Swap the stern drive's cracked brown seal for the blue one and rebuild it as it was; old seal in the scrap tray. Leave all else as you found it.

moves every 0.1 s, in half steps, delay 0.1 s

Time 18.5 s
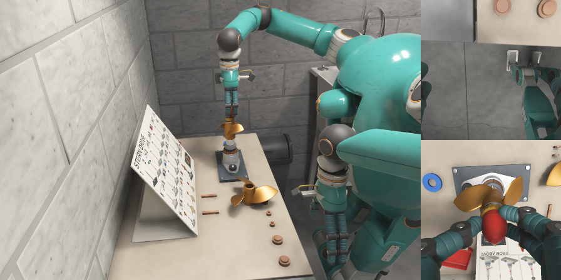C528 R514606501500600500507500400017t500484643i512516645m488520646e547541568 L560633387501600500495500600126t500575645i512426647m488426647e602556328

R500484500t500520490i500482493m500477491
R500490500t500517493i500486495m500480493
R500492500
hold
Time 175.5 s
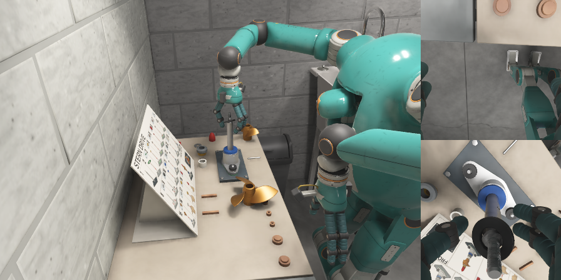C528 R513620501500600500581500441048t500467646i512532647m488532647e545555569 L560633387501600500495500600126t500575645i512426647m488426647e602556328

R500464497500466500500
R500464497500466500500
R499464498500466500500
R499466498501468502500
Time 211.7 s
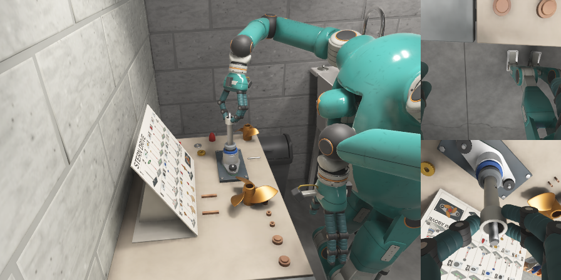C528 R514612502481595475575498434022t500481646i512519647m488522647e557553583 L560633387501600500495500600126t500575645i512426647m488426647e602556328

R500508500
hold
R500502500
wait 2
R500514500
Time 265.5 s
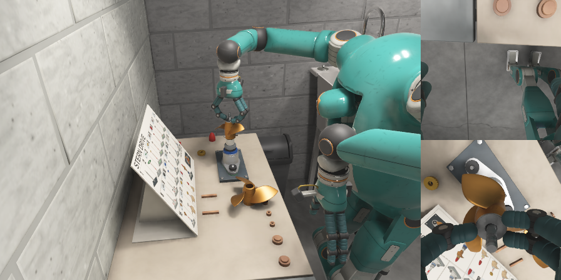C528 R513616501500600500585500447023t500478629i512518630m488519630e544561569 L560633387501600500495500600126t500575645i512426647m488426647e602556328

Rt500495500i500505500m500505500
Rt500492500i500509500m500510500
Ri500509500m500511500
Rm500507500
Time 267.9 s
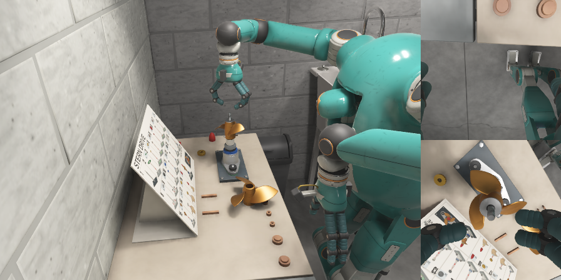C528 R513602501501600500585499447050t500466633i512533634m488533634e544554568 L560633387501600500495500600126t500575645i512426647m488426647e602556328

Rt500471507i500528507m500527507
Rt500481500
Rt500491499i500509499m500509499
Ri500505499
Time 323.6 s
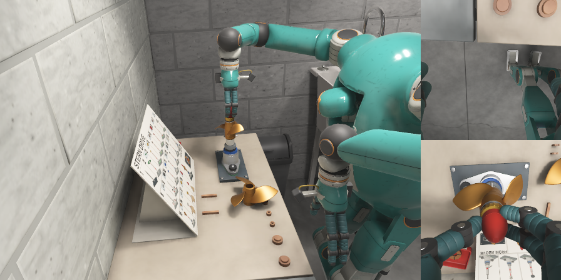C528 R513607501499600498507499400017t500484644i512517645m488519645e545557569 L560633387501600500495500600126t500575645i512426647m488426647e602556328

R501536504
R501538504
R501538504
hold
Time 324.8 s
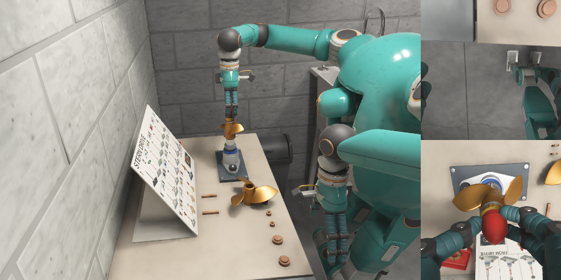C528 R514607501500600498506498400017t500484643i512517645m488519645e545558569 L560633387500600500495500600126t500575645i512426647m488426647e602556328

hold
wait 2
Rt500515494i500488496m500488497
R500498503t500499500i500499500m500499500
Rt500499500i500501500m500501500
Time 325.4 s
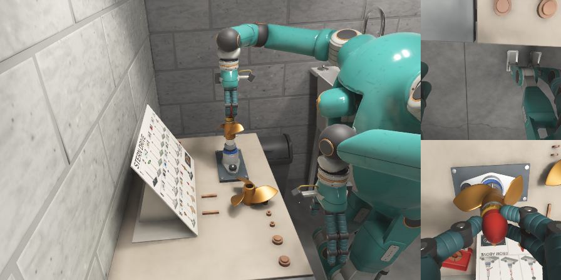C528 R514607501500600499506499400018t500484644i512518646m488520645e545557569 L560633386500600500495500600126t500575645i512426647m488426647e602556328

Rt500498500i500502500m500502500
Rt500497500i500503500m500503500
R501500502t500490500i500508500m500508500
Rt500486501i500514500m500513500
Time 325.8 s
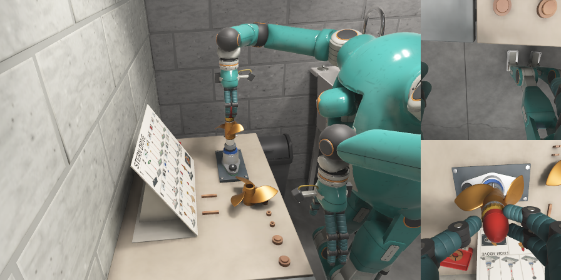C528 R514607502500600500506500400025t500481644i512522646m488524646e545557569 L560633387501600500495500600126t500575645i512426647m488426647e602556328

Rt500488501m500513500
Ri500506500m500505501
Rt500496501m500499501
hold
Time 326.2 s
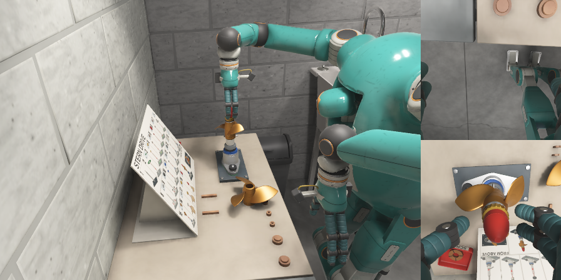C528 R514607502500600500506500400050t500468645i512533646m488535646e545557569 L560633387501600500495500600126t500575645i512426647m488426647e602556328

Rt500499500m500498500
R499490498
R500472497
R500456497
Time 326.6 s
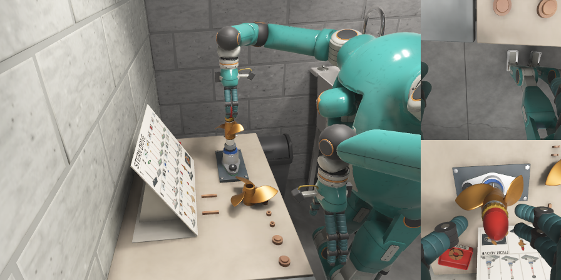C528 R514605502500600500506500400050t500466645i512533646m488533647e545557569 L560633387501600500495500600126t500575645i512426647m488426647e602556328

R500444497
R510436500
R527434502
R551442512
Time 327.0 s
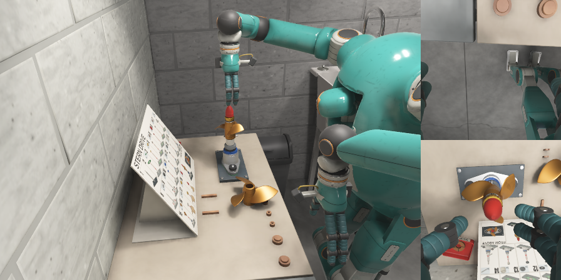C528 R515593501500600500506500400050t500466645i512533646m488533646e545552568 L560634387501600500495500600126t500575645i512426647m488426647e602556328

R578454524
R594464532e544468545
R596468531
R581474524
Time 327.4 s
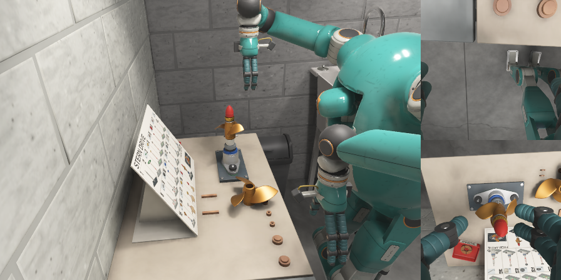C528 R532583507500600500506500400050t500466645i512533646m488533646e551545574 L560633387501600500495500600126t500575645i512426647m488426647e602556328

R562482519
R537490512
R514496505
R503500500
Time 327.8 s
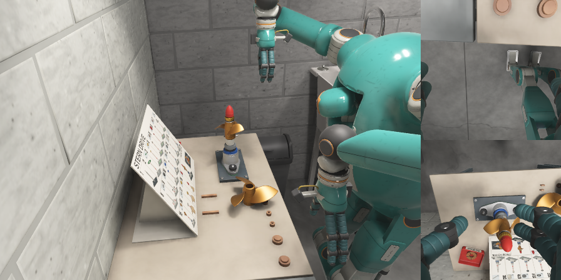C528 R543579510500600500506500400050t500466645i512533646m488533646e558541580 L560634387501600500495500600126t500575645i512426647m488426647e602556328

hold
hold
hold
hold
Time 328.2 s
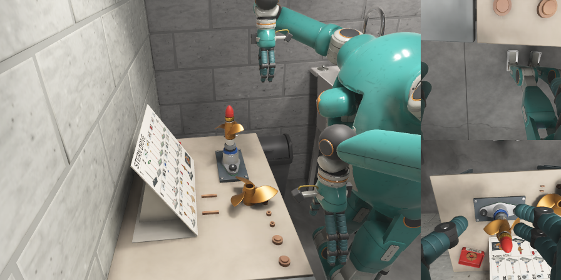C528 R543579510500600500506500400050t500466645i512533646m488533646e558541580 L560634387501600500495500600126t500575645i512426647m488426647e602556328

hold
hold
hold
hold
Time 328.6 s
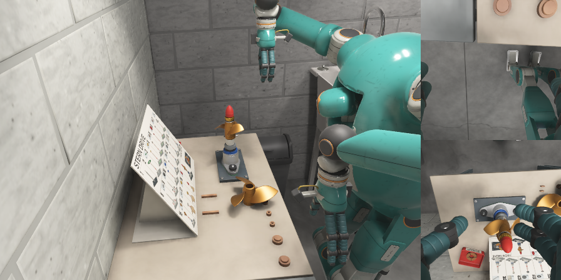C528 R543579510500600500506500400050t500466645i512533646m488533646e558541580 L560634387501600500495500600126t500575645i512426647m488426647e602556328

done
